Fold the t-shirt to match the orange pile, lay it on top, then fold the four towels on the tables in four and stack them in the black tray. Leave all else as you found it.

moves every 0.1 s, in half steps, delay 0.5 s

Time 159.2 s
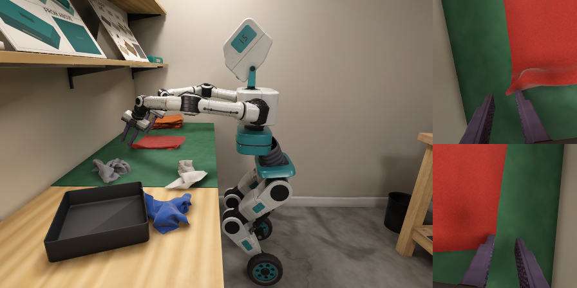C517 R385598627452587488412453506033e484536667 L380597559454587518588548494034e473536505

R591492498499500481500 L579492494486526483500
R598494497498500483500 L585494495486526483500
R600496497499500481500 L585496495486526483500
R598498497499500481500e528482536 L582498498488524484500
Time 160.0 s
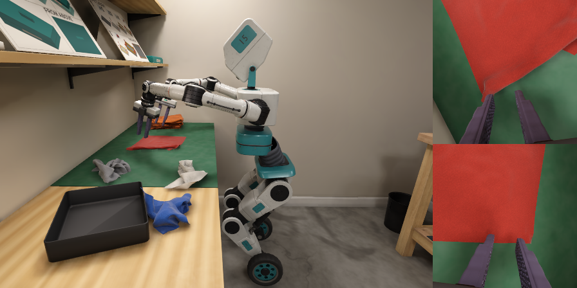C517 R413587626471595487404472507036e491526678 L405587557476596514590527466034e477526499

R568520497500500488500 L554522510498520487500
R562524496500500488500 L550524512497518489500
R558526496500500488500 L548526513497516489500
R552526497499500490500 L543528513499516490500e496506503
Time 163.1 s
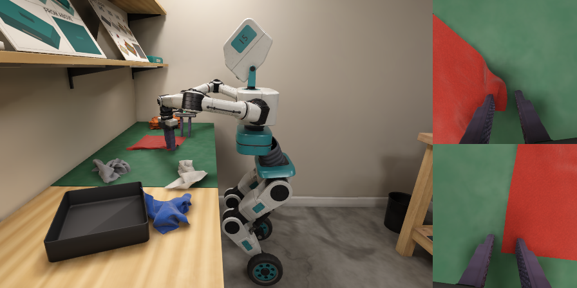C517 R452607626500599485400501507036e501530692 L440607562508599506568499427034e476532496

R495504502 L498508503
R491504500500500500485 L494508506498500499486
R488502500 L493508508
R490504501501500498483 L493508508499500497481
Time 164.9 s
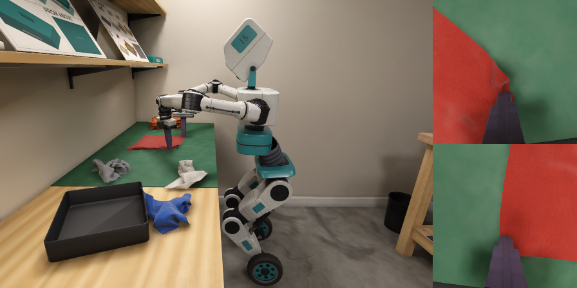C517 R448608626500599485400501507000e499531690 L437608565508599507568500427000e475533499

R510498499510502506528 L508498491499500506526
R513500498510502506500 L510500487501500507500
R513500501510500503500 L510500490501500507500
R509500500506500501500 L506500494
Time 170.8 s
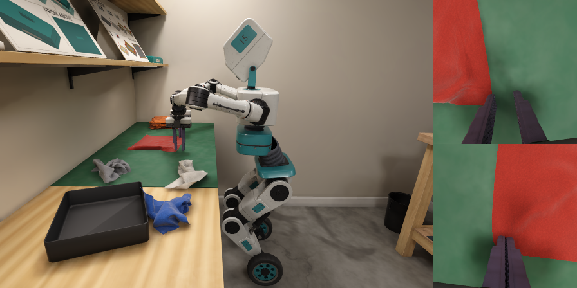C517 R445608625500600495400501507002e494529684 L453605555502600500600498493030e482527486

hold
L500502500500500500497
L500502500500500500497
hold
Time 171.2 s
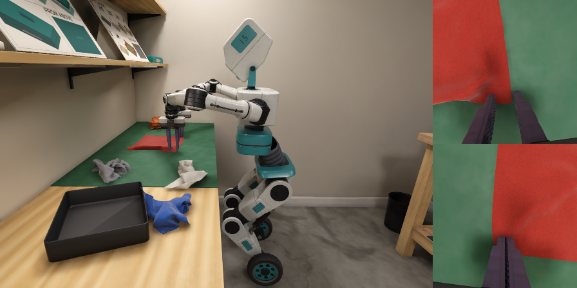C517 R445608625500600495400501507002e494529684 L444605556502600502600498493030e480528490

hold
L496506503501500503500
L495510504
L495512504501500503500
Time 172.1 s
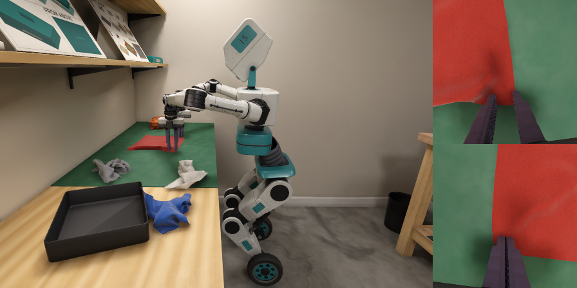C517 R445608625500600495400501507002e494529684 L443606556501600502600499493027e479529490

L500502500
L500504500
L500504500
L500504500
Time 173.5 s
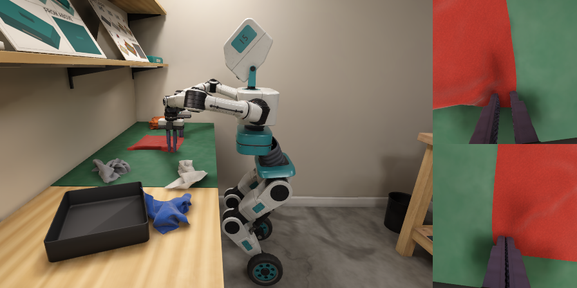C517 R445608625500600495400500507002e494529684 L442608557500600503600501493017e479530490

L494508499500500500494
hold
hold
hold
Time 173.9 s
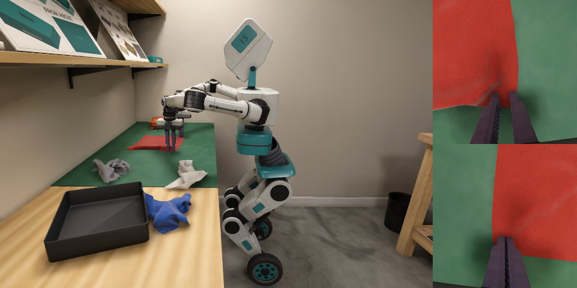C517 R445608625500600495400500507002e494529684 L440608557500600503600500493017e478530491

R502496501 L504498497
R507486499 L508488498
R512474500 L513476498
R513468501 L513468498
R512472500499500502500 L513470498
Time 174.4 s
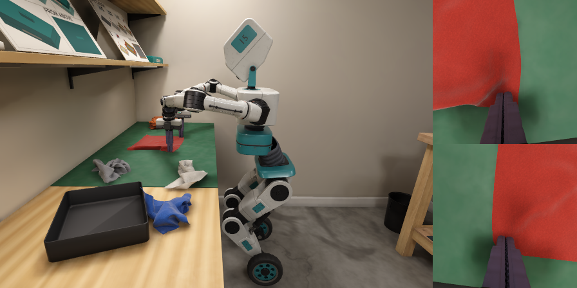C517 R445608625500600495400500507002e494529684 L439608557500600503600500493001e478530492

R511478497 L510478499
R507488499 L505488498
hold
L500500500
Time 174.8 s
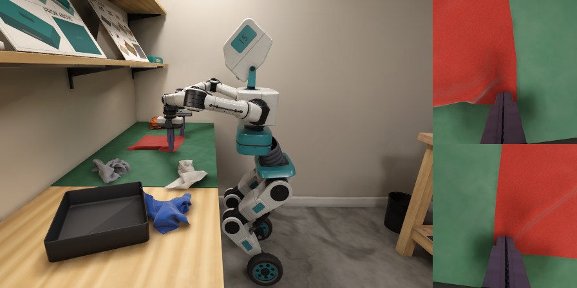C517 R446604626500600495400500507002e495528685 L441605557500600503600500493000e479529491

hold
hold
hold
hold
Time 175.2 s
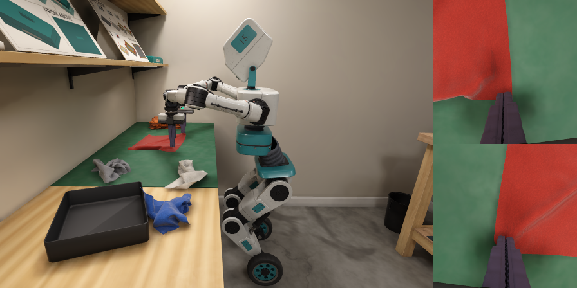C517 R448600625499600495400499507002e497526686 L443601557500600503600500493000e480527489

L496504503502500501513
L491510504503498499533
L489514503503498499500
L488516505504500500540
L491518504504500500527
L495520502
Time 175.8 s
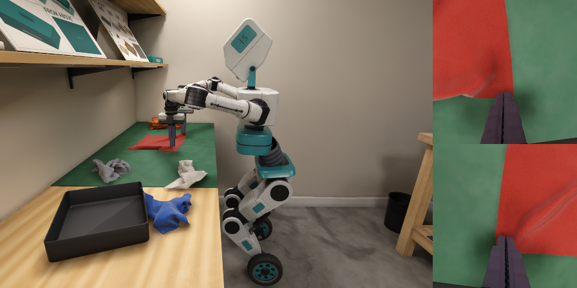C517 R448600625499600495400499507002e497526686 L443601557500600503600500493000e480527489

L497520501
L497516501
L498510499
hold
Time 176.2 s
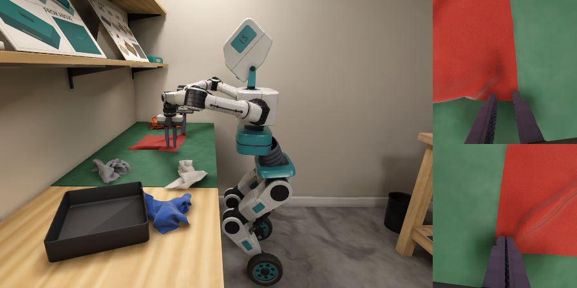C517 R448600625499600495400499507002e497526686 L441603557500600505600500494026e479529490

L500500500
hold
hold
L500502500
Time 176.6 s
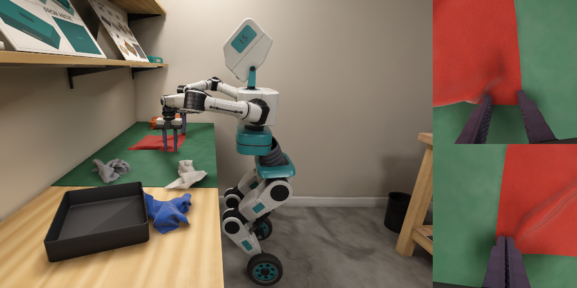C517 R448600625499600495400499507002e497526686 L440607558500600506600500494042e479531490

L500504500
L500508500
L500508500
hold
L500510500500500500493
L497510501
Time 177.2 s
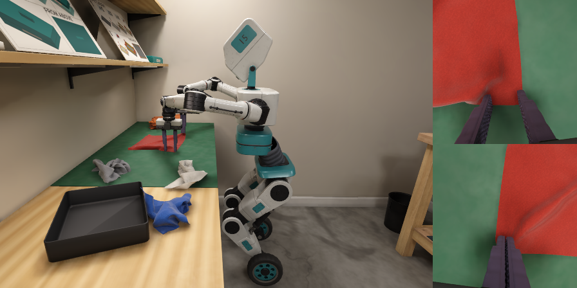C517 R448600625499600495400499507002e497526686 L440608558500600506600500494042e479531490

L496508500500500500490
L493508501
L492510502
L493508501500502500492
L491508500500502500490
L493510501
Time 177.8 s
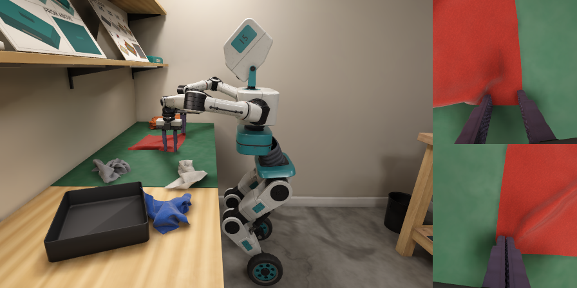C517 R448600625499600495400499507002e497526686 L440608558500600506600500494042e479531490

L493510501502500501493
L490510501
L491510500500500500495
L491510500
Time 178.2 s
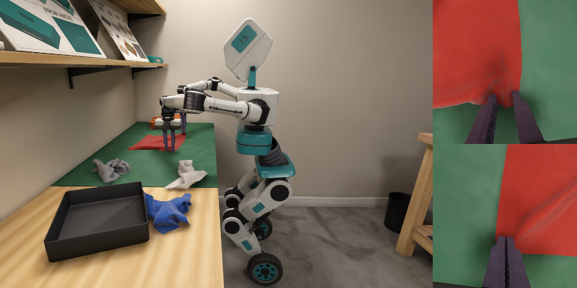C517 R448600625499600495400499507002e497526686 L438608558501600506600500493023e478532491

L491510500501500503494
L488510500501500503494
L486510501
L488510500
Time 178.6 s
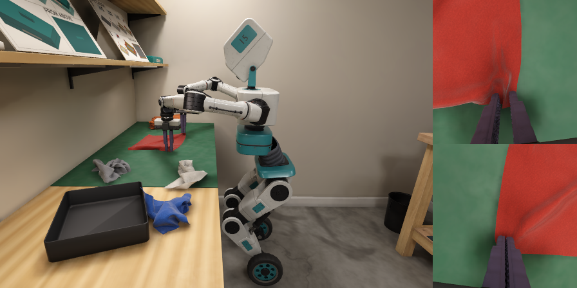C517 R448600625499600495400499507002e497526686 L437608558501600506600500493012e478532491

hold
hold
L494510499
hold
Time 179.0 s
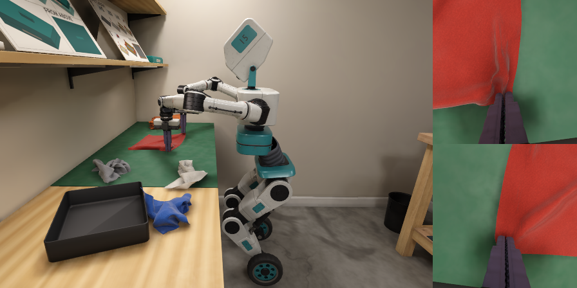C517 R448600625499600495400499507002e497526686 L437608558500600506600500493003e478532492

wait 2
R498492499 L499496497502500501500
R498482499 L504482497
R498474499498500499500 L510466499
R498470499 L514456499502500501500
R499468502497502501500 L515452497504500500500
R500464500497502501500 L518450496
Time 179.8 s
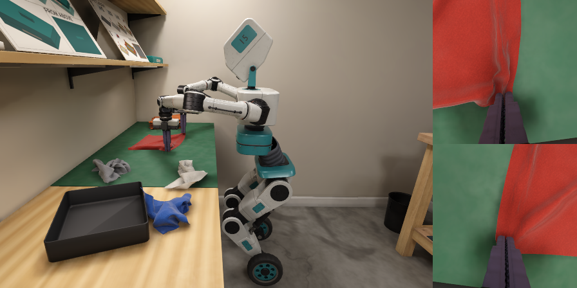C517 R448600625499600495400499507002e497526686 L436608558501600506600500493003e477532493

R500458500497500498500 L520444497503500499500
R500452500 L519442499
R501446498497500501500 L520438497501500498500
R505440498e511470497 L522432498
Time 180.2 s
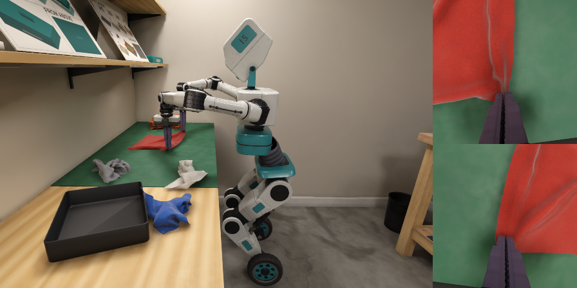C517 R448596625499600494400500507002e497524686 L437603558500600507600500493003e479529490

R513428501 L522424498
R520422497 L522420498
R525428496 L523430499e519462499
R529442498 L524444498e517470498
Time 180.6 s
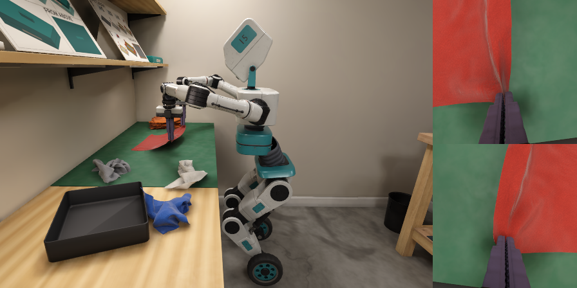C517 R448586625500600491400501507002e499521686 L441590557500600509600501493003e482525487

R532468500501500498500 L529468498501500498500
R533492498500500496500 L531492499502500497500
R536508497500500496500 L533510498500500496500
R539516496500500496500 L538518498498500495500
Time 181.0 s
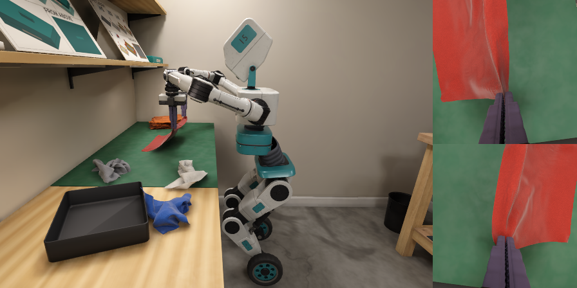C517 R450573625499600490400500508002e502515686 L445576557500600510600500493003e484518487

R540522497498500495500 L540522497498500495500
R538524498498500495500 L538524498500500496500
R533526498500500496500e509504512 L535526499500500496500
R531526497500500496500e508502511 L533526498500500496500
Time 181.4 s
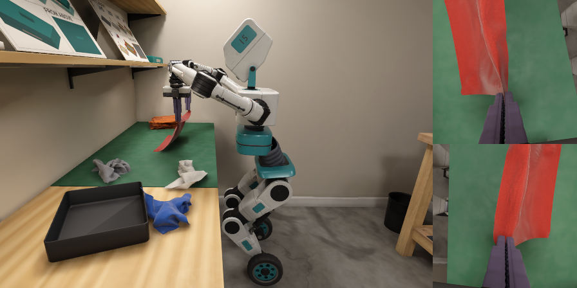C517 R457563624500600491400501508002e504512687 L452566556501599511600500493003e487514485

R529528498498500495500 L529528498500500496500
R528530500498500495500 L524530498500500496500
R523532499500500496500 L522532498498500495500
R520530497500500496500 L522530498498500495500
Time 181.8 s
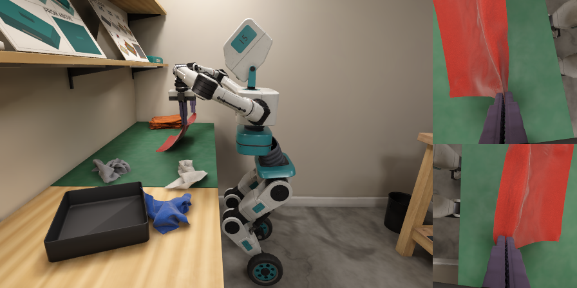C517 R465566624503599490400504508002e507513690 L460570556504599510600497493003e489516482

R517526498500500496500 L519526499500500496500
R514522499 L514522499
R509514500 L507514499
hold
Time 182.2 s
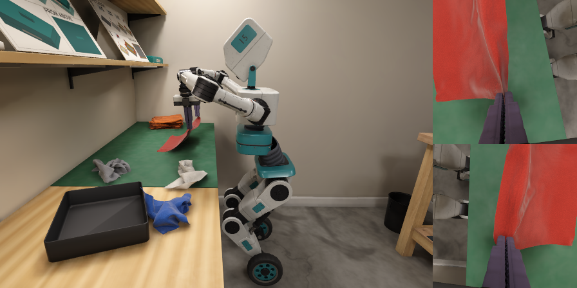C517 R471572623506599490401507508002e508515693 L466575555507599510600494493003e489518479

L500500500
hold
hold
R488502500499500497500 L491502500499500497500
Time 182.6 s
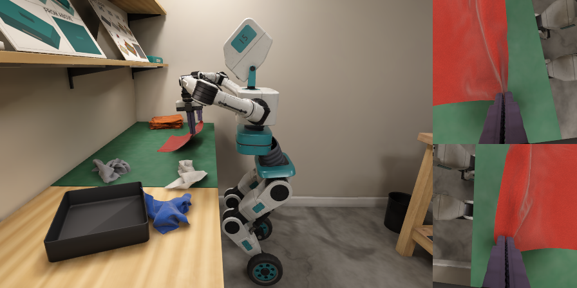C517 R476579623509599490401510508002e508517694 L471582555510599510599490493003e489521478

R476504502 L479504500
R466508504499500497500 L469506501499500497500
R461510504499498497500 L467508502500500496500
R457512503498498495500 L462512502500500496500e488502518
R452516503498500495500 L456514501500500496500
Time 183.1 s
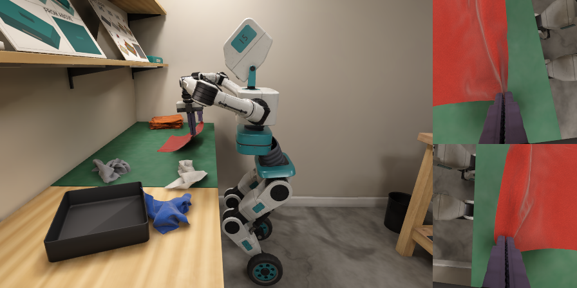C517 R476580623509599490401510508002e508518695 L471583555510599510599490493003e489521478

R447520505500500496500e475506475 L451516502498500495500
R442524504500500496500 L448520503498500495500
R438526504499500493500 L445526504498500495500
R438530504499500493500 L442530504499500493500
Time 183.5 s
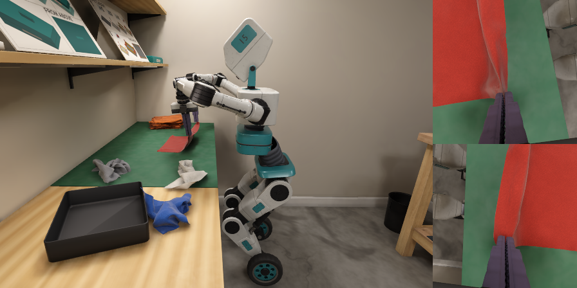C517 R470581624512599489401512507002e505519692 L466584555513599509599488493003e487522480

R441534503498500495500 L445532504499500493500
R447536505500500496500 L450532504500500496500
R452538503502500497500 L455532502499500497500
R458538502501500498500 L460532503499500497500
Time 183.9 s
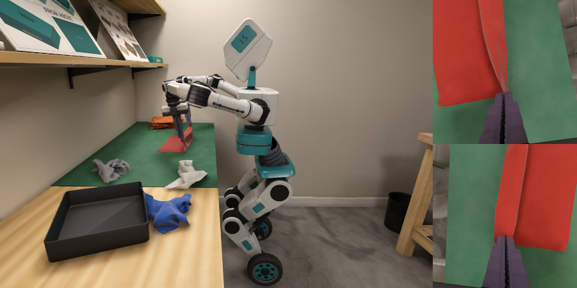C517 R457586625517598489402518507002e499522687 L454588556518598509598482493003e483524486

R465536501498500499500 L464532503
R471534502498500499500 L471530502500500500500
R478532502 L479526500
R484528500 L487524499500500500500
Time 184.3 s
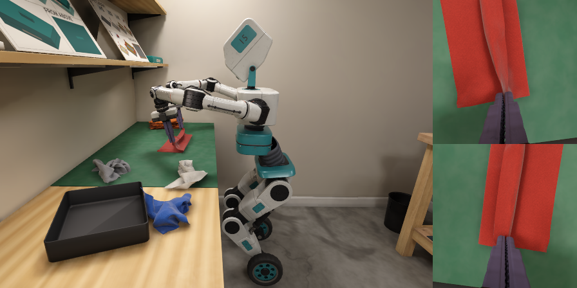C517 R444593626522597488403523507002e491527678 L442595557523597508597477493003e477529494

R490524501 L492520502
R496520500 L495516502
L496510500
hold
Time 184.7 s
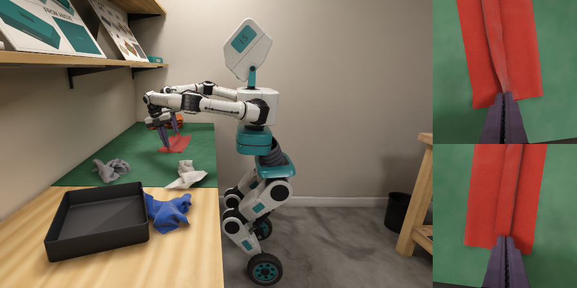C517 R437601626524596488403525506002e487533672 L435602557525596508597475493003e474534501

R500500500
hold
R500500500501500498512 L500498500500500500511
hold
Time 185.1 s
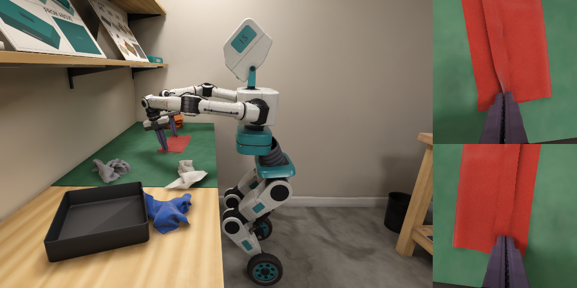C517 R435606626524596488403525506002e485536670 L433606557525596508597475493003e473537503

hold
hold
hold
hold
hold
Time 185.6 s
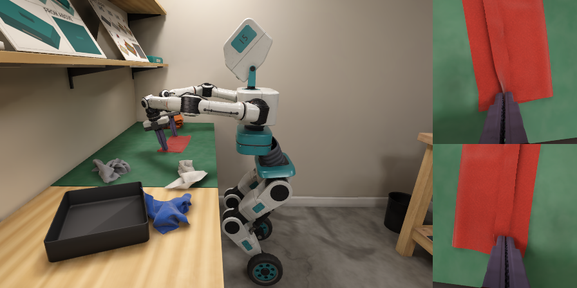C517 R435606626524596488403525506002e485536669 L433606557525596508597475493003e473537503

R499498502503500506500 L500498500498500508500
R501496503507500516527 L502496501496500516527
R503494504509500521500 L503494499494500522500
R503496504509500525540e521468532 L504496500495500525540
R503498502507500524540 L504496500496500523534e513476473
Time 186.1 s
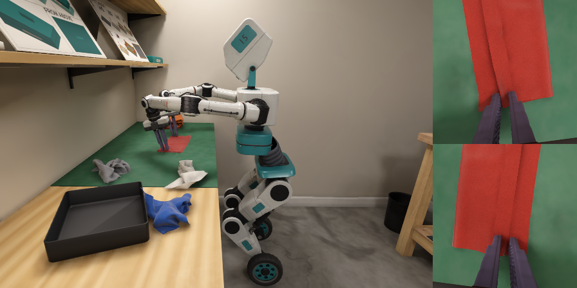C517 R435606626525596488403525506014e485536669 L433606557525596508597475493014e473537503

R506498501504500521540 L504498500497502521500
R504500500503500511525
L501500498501500503500
R500500500500500500500
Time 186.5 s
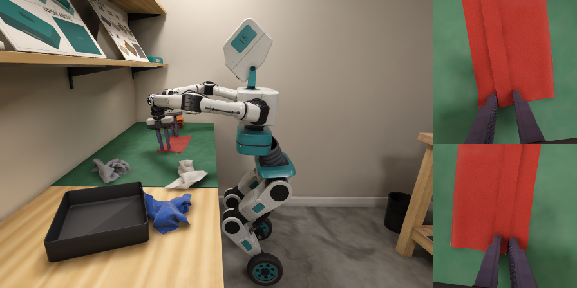C517 R436606627513599494401513507014e487533673 L433605557512599505599488494037e475534499

L500500500500500500500
hold
hold
hold
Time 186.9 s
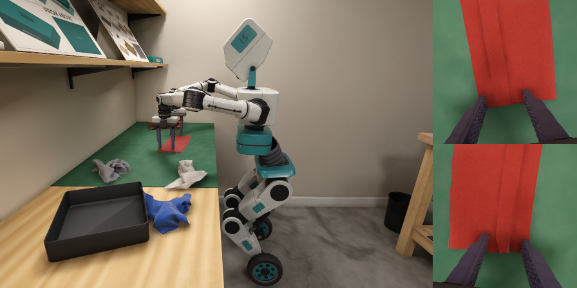C517 R437605627500600497400500508054e491528679 L434605557500600503600500493060e477530494

hold
R495502493502500501506 L493502512498500499506
R489502487503500499516 L485502523497500501516
R486504483503498499500 L481504530497500501500
R488504484503498499520 L482506529496500500520
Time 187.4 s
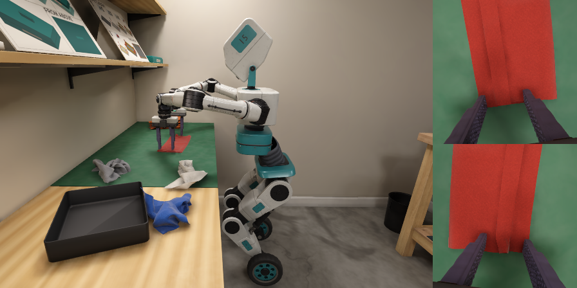C517 R437605627500600497400500508060e492528679 L434605557500600503600500493060e477530494

R491506488503500502500 L487508523
R493506492 L493508517
R497508494 L497508510499500502500
R497508496 L499506506
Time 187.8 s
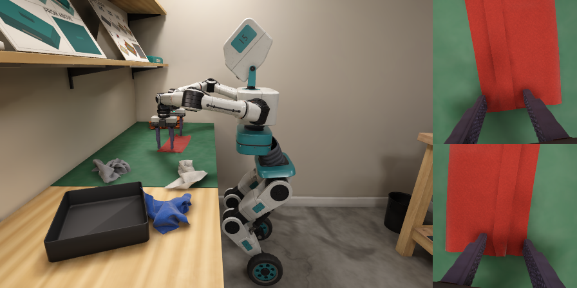C517 R435605626500600498400500508060e490528677 L433605560500600502600500493060e476530497

L501504503
hold
hold
hold
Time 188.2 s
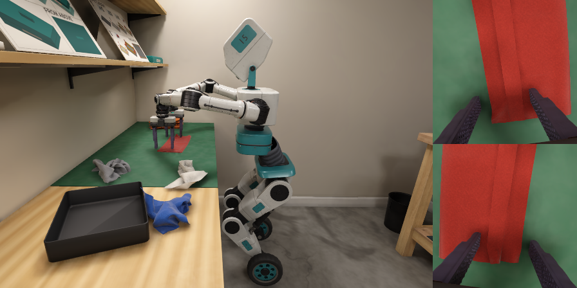C517 R433607623500600500400500507080e488529673 L430607565501600500600499493080e474531505

R496500500 L494500499
R491500500 L488500500
R486500501 L486500501
R481500501 L483500502
R479500500 L478500502
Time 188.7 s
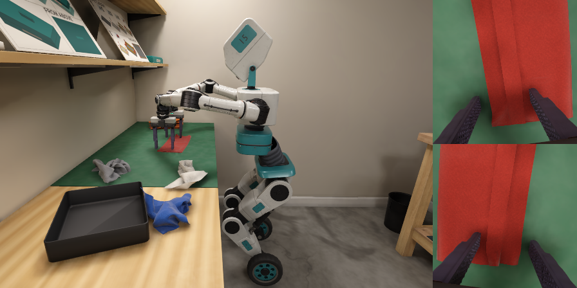C517 R433608622500600500400500507080e488529673 L430608566500600500600500493080e474532505

R478500502 L477500501
R476500502 L477500501
R474500501500500500500 L476502502
R474500501 L474502501
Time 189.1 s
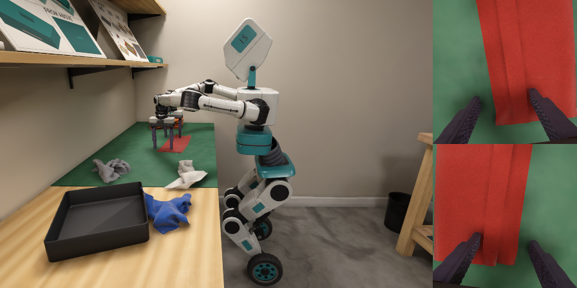C517 R432608622500600500400500507080e487530672 L428608566500600500600500493080e473532507

R477500501 L474500501
R477500501 L476498502
R477500501 L477500503
R478500502 L478500502
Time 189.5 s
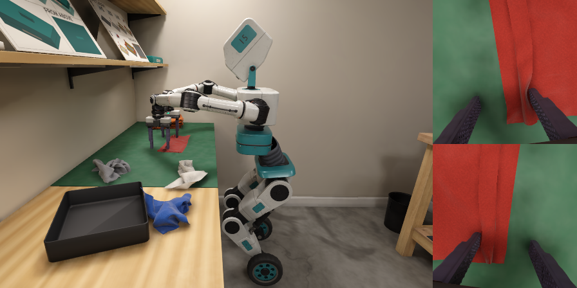C517 R426608623500600500400500507080e486531668 L423608566500600500600500493080e472533510

R481502501 L481500501
R483502502 L484500500
R486500501 L486500501
hold
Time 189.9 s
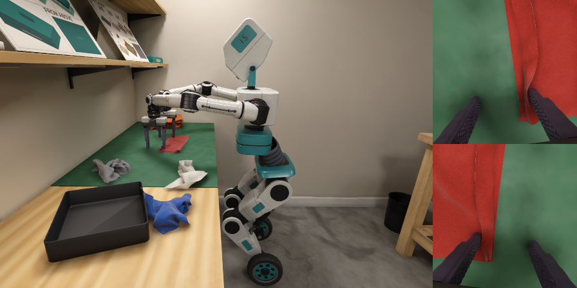C517 R421608623500600500400500507080e484533664 L417608566500600500600500493080e472535515

hold
hold
L498500499
hold
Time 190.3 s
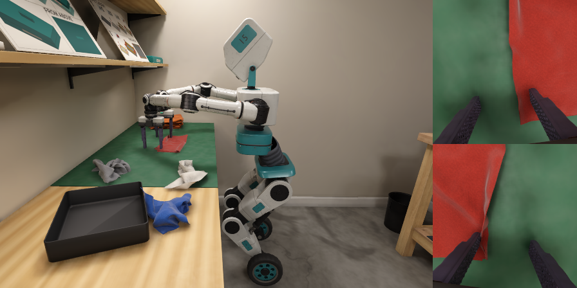C517 R417608623500600500400500507080e482534660 L413608567500600500600500493080e471536519

R497500501
R494500503
R492500507 L500498500
R489498508 L500496500
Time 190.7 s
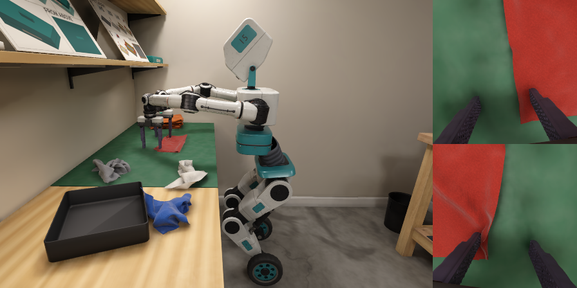C517 R416608623500600500400500507080e482535659 L412608567500600500600500493080e471537520

R487498507 L500494500
R486498508 L500492500
R486494508501500503495 L502490501502500501495
R482488508502500505500 L502488501
